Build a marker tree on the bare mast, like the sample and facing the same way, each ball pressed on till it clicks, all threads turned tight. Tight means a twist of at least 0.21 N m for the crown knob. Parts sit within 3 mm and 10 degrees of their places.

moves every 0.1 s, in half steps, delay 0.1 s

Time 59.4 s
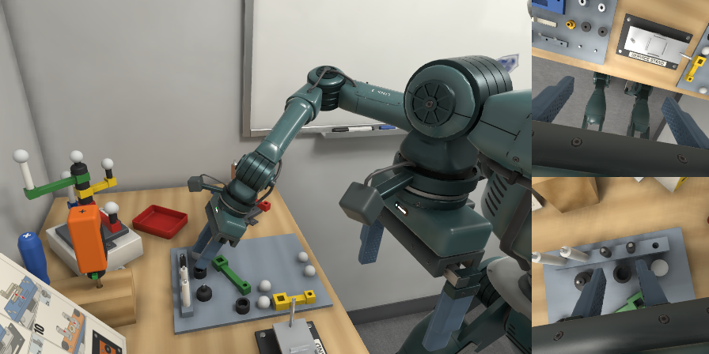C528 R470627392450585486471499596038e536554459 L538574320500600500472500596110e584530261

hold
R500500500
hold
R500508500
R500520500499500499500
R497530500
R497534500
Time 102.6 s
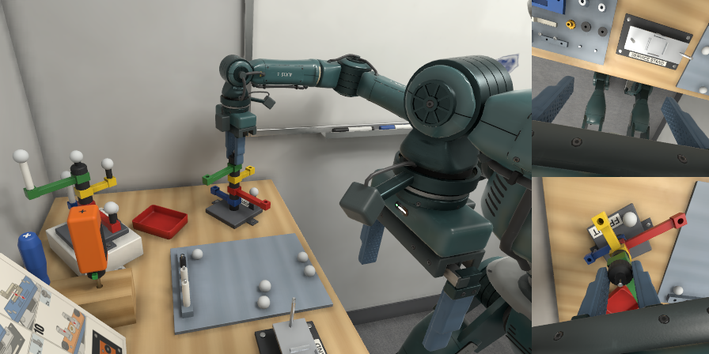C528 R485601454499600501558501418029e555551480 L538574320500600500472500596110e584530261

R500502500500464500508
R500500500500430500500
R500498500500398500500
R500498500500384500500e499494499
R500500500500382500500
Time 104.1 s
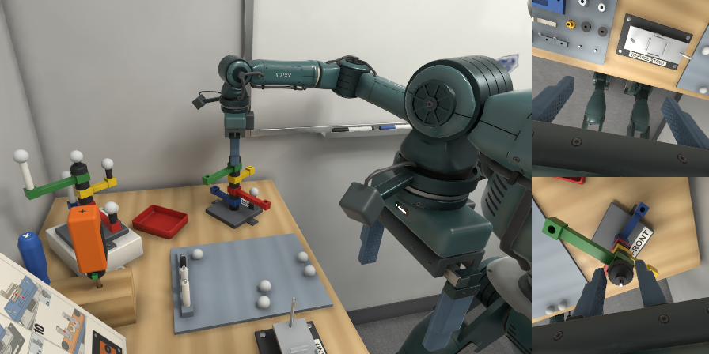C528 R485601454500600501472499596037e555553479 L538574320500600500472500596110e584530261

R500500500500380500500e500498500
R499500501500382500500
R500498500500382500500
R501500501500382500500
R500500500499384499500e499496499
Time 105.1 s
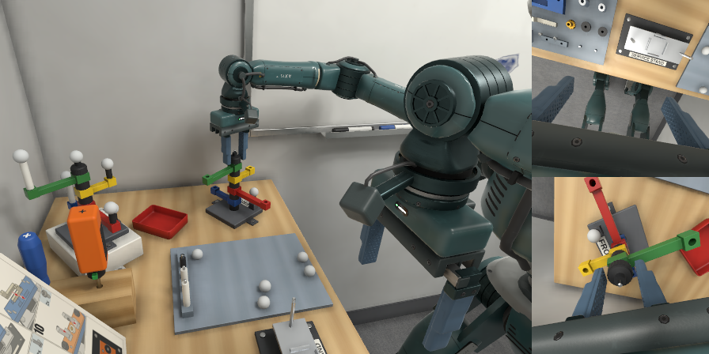C528 R485601454500600501441501419037e555553479 L538574320500600500472500596110e584530261

R500500500500384500500
R500498500500392500500
R500502500500432500500
R500500500500474500500
hold
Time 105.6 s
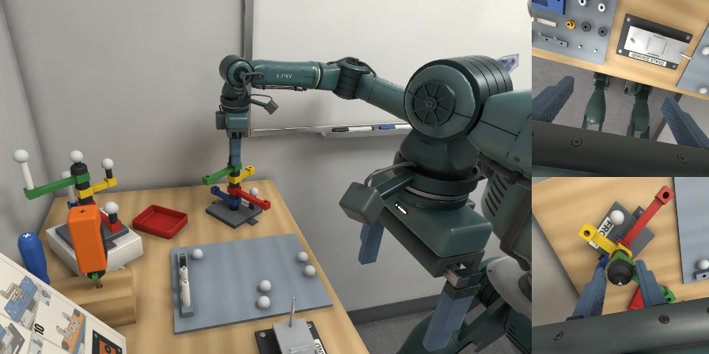C528 R485601454499600501523501403037e555553480 L538574320500600500472500596110e584530261

hold
R500500500500500500463
hold
hold
hold
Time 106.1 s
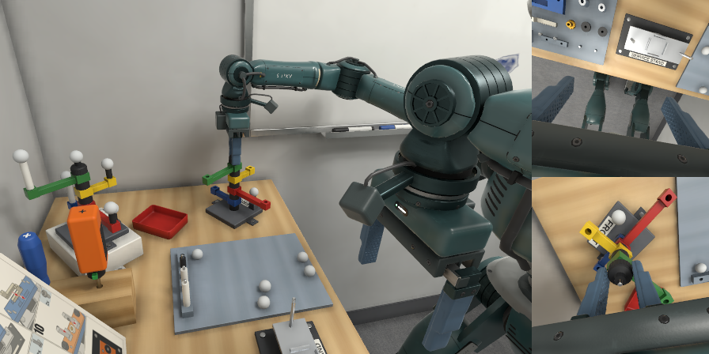C528 R485601454499600501523501403029e555553480 L538574320500600500472500596110e584530261

R500500500500508500500
R500500500500548500500
R500500500500590500500
R500502500500608500500
R500502500500612500500e503494500
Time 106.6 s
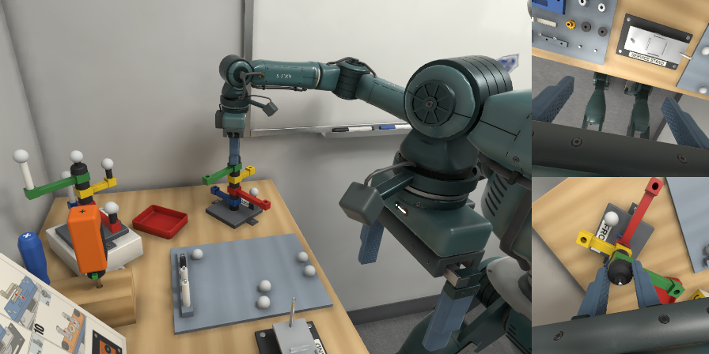C528 R485601454500600501479501402029e555554480 L538574320500600500472500596110e584530261

R500502500500612500500
R500502500500612500500
R500502500500612500500
R500502500500612500500
R500502500500612500500e504496501
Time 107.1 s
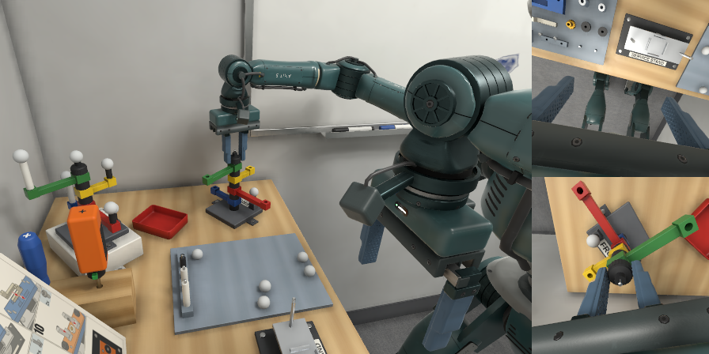C528 R485601454500600501405501470029e555553479 L538574320500600500472500596110e584530261

R500502500500612500500
R499502499500612500500
R499502499501612501500
R499502499501612501500
R500502500501612501500e504494501
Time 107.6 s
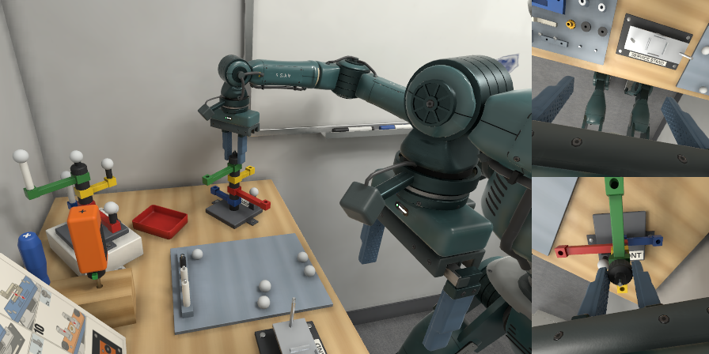C528 R485601454501600501427500569029e555553479 L538574320500600500472500596110e584530261

R499502499500612503500
R499502499500612500500
R499502499500612500500
R499502499500612500500
R499502499500612500500
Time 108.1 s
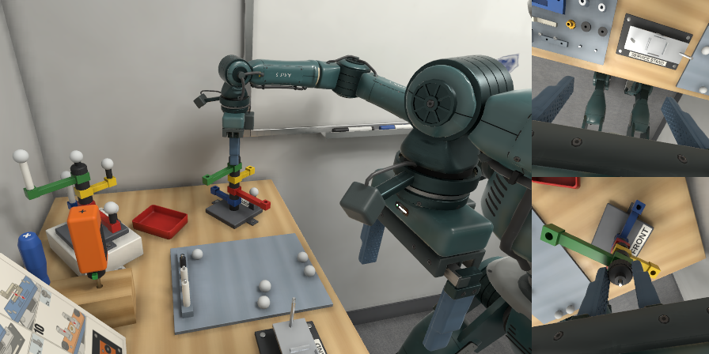C528 R485601454501600500524500597029e555552479 L538574320500600500472500596110e584530261

R500502500501612501500e500494500
R500502500501612501500
R499502499500612500500
R499502499500612500500
R500502500500612500500
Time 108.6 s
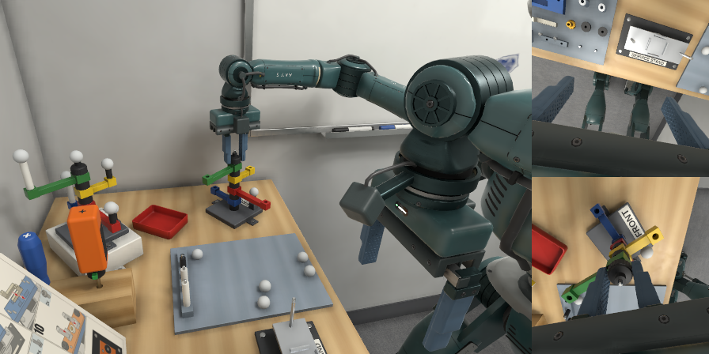C528 R485601454500600501596500528029e555552479 L538574320500600500472500596110e584530261

R500502500499614501500
R500502500499612501500e501496501
R500502500500612500500
R500502500500604500500
R500502500500566500500
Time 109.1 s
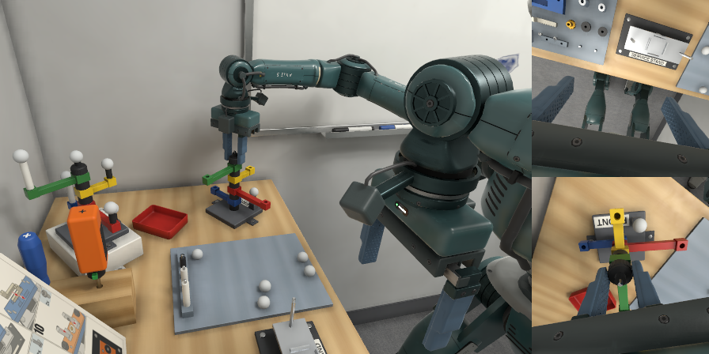C528 R485601454500600501572501431029e555552480 L538574320500600500472500596110e584530261

hold
R500502500500504500500
hold
hold
R500502500500484500510
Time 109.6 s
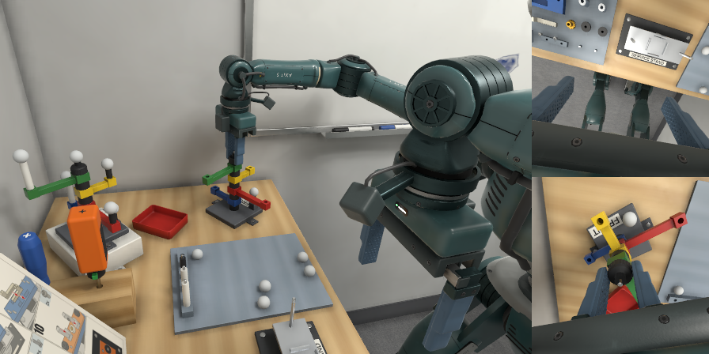C528 R485601454500600501557501418029e555552480 L538574320500600500472500596110e584530261

R500502500500462500508
R500502500500428500500
R500500500500400500500e499496499
R500498500500386500500
R500498500500382500500
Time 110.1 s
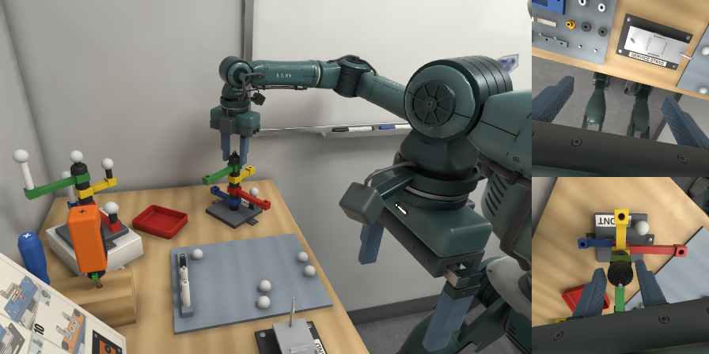C528 R485601454500600500597500476037e555552480 L538574320500600500472500596110e584530261

R500500500500382500500
R500500500500382500500
R500500500500380500500e499496499
R500500500500384500500
R499498499500382500500
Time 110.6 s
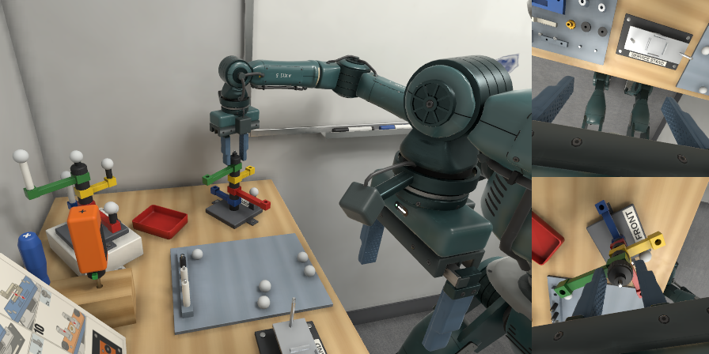C528 R485601454500600500565500576037e555552479 L538574320500600500472500596110e584530261

R500500500500382500500
R500500500500382500500
R501500501500382500500e500496500
R500500500500384500500
R500500500500382500500
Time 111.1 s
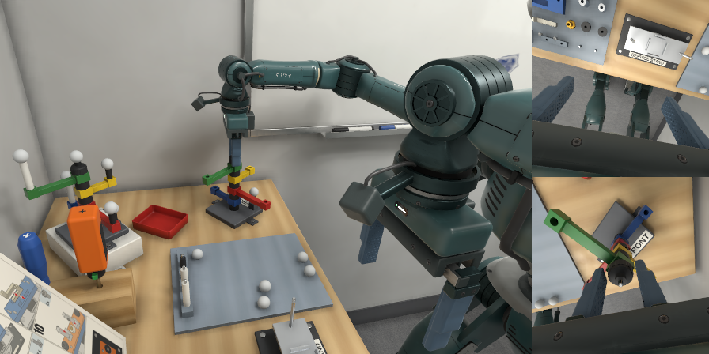C528 R485601454500600501460499592037e555552479 L538574320500600500472500596110e584530261

R500502500500382500500
R499500501500384500500
R500500500500384500500
R500500500500382500500e500496500
R500500500500382500500
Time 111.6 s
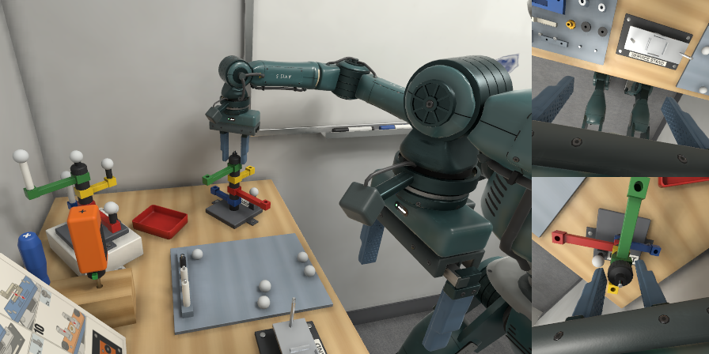C528 R485602454500600501400500505037e555553480 L538574320500600500472500596110e584530261

R500500500500384500500
R501502501501382499500
R500500500501382499500
R500498500500382500500e500496500
R500500500500384500500
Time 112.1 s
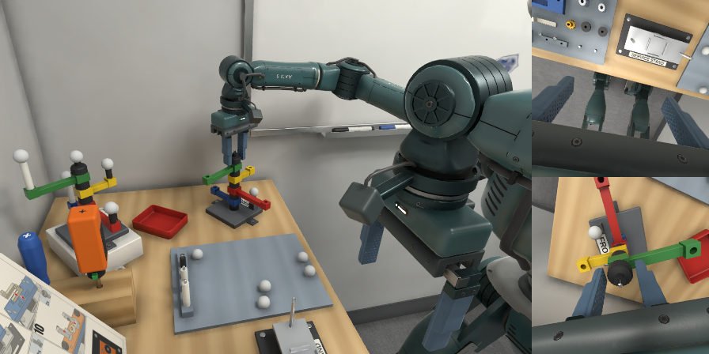C528 R485601454500600501441501419037e555553480 L538574320500600500472500596110e584530261

R500500500500382500500
R500502500501390499500
R500500500501432499500
R500500500500474500500
hold
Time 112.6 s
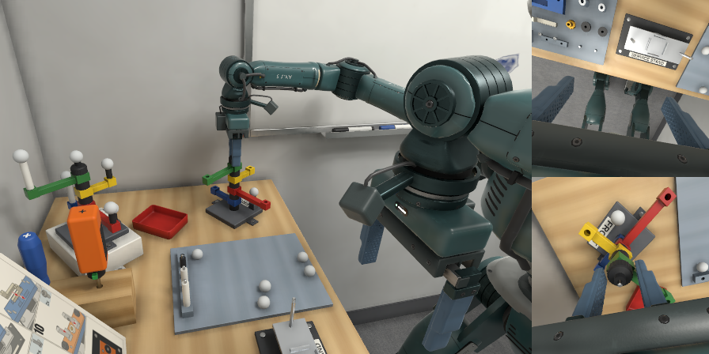C528 R485601454499600501523501403037e555554480 L538574320500600500472500596110e584530261

hold
R500500500500500500463
hold
hold
hold
R500500500500508500500
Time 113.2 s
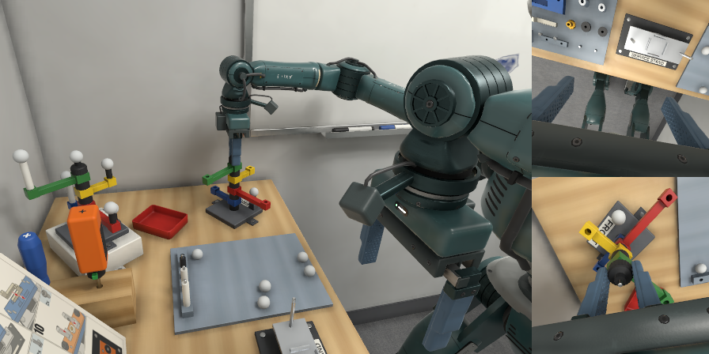C528 R485601454499600501523501403029e555554480 L538574320500600500472500596110e584530261

R500500500500548500500
R500500500500590500500e499496499
R500500500500608500500
R500500500500612500500
R500500500500610500500
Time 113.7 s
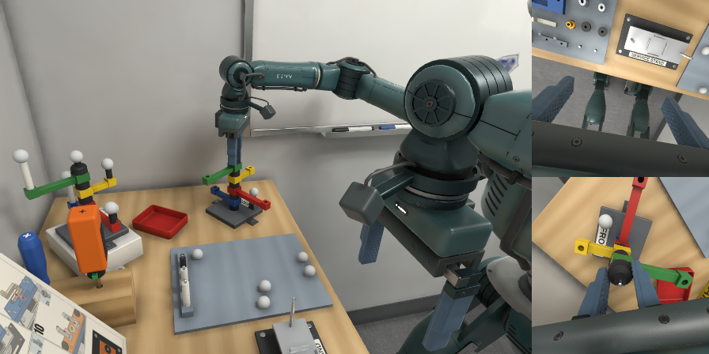C528 R485601454499600501458501409028e555553480 L538574320500600500472500596110e584530261

R500500500500612500500e503494500
R500500500500614500500
R500500500500612500500
R500500500500610500500
R500500500500612500500
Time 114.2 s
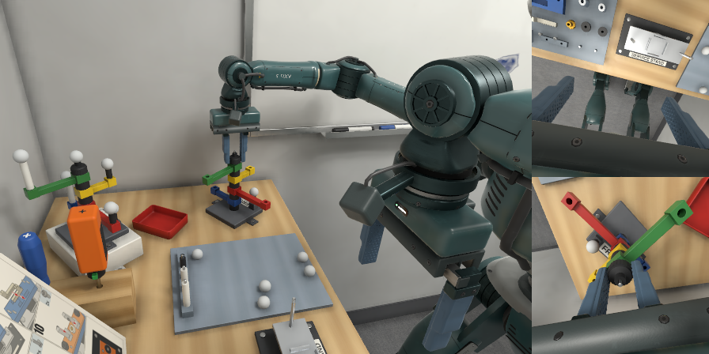C528 R485602454500600501400501490028e555553479 L538574320500600500472500596110e584530261

R500500500500614500500e503492500
R499500499500612500500
R499500499500614500500
R499500499501612501500
R499500499501612501500
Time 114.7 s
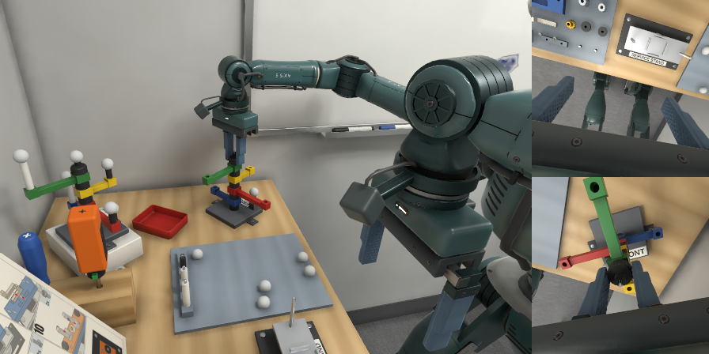C528 R485602454501600501443500582028e555552479 L538574320500600500472500596110e584530261

R499500499501612501500
R499500499501610501500
R499500499501612501500e504496501
R499500499500614500500
R499500499500612500500
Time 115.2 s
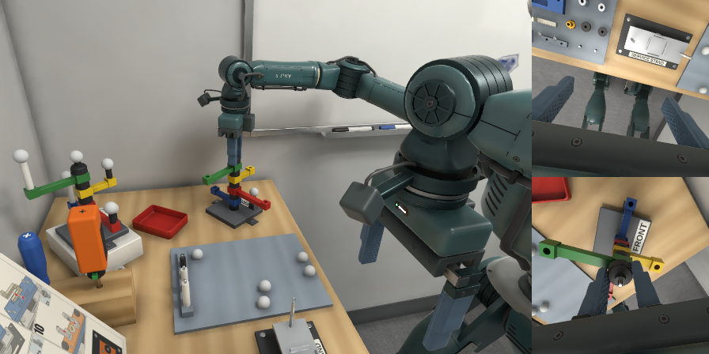C528 R485602454500600500543499590028e555552479 L538574320500600500472500596110e584530261

R499500499500610500500
R500500500500612500500
R500500500501612501500e504492501
R500500500501614501500
R500500500500614500500
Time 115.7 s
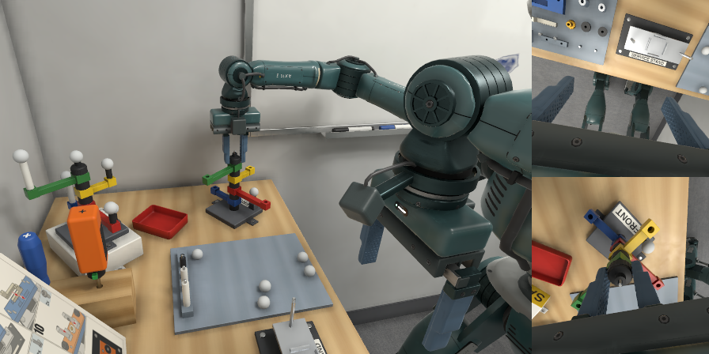C528 R485602454500600501600500508028e555551480 L538574320500600500472500596110e584530261

R500500500500612500500
R500502500500610500500
R500502500500604500500
R500500500500566500500
R500500500500526500500
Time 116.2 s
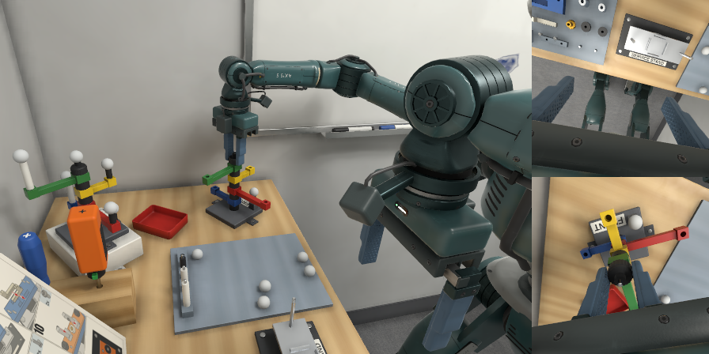C528 R485602454500600501561501421028e555552479 L538574320500600500472500596110e584530261

hold
hold
R500500500500484500510
R500500500500462500508
R500500500500428500500e503492500
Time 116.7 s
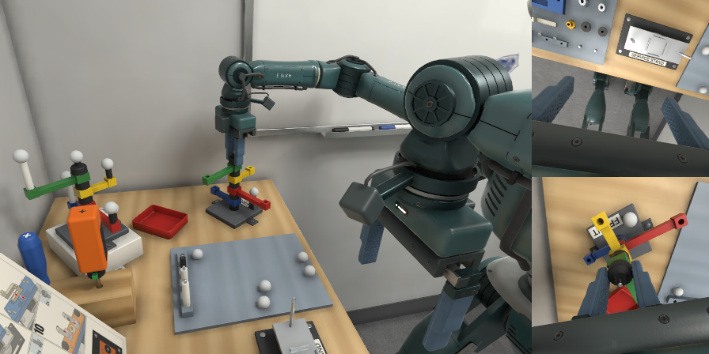C528 R485602454500600501564501423034e555552480 L538574320500600500472500596110e584530261

R500500500500400500500
R499500499500386500500
R500502500500382500500
R500500500500380500500
R500498500500382500500
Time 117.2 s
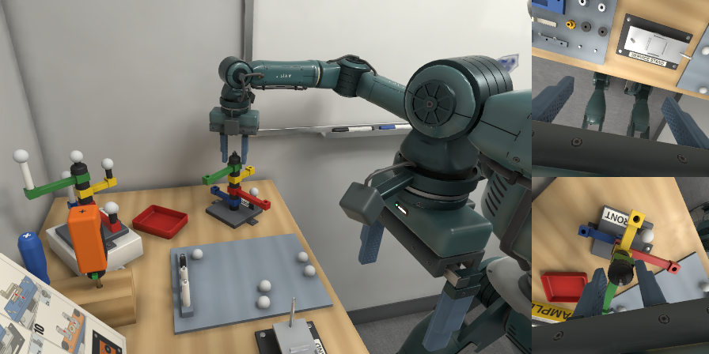C528 R485602454500600500600500509036e555552479 L538574320500600500472500596110e584530261

R500500500500382500500
R500500500500382500500e504496501
R501500501500382500500
R500500500500380500500
R500502500500380500500
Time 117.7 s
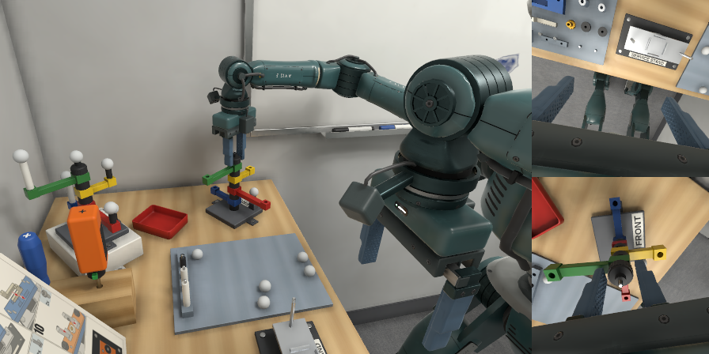C528 R485602454500600501536499593036e555552479 L538574320500600500472500596110e584530261

R500500500500384500500
R500500500500382500500e499494499
R500500500500380500500
R500498500500380500500
R500500500500382500500
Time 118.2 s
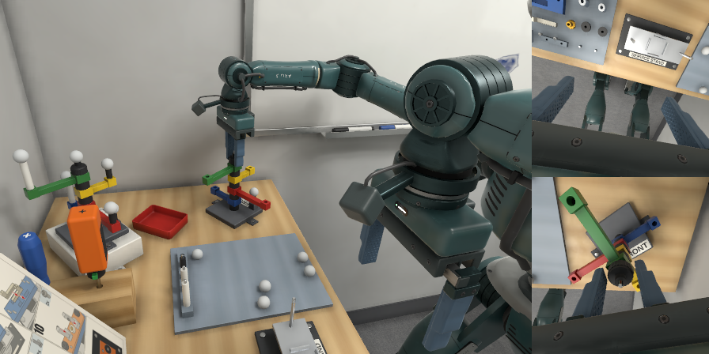C528 R485602454500600501432499574036e555552479 L538574320500600500472500596110e584530261

R499500501500382500500
R500500500500382500500
R500500500501382499500
R500500500501382499500e503496500
R500500500500384500500
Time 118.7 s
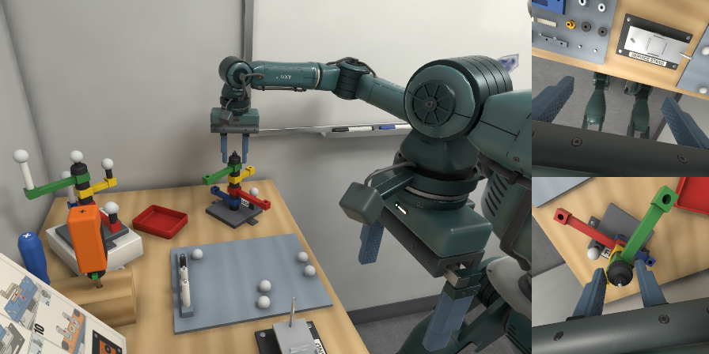C528 R485602454500600502404500472036e555553479 L538574320500600500472500596110e584530261

R500500500499384499500
R500502500500384500500
R500500500500382500500
R500500500500382500500e500496500
R500500500501388499500
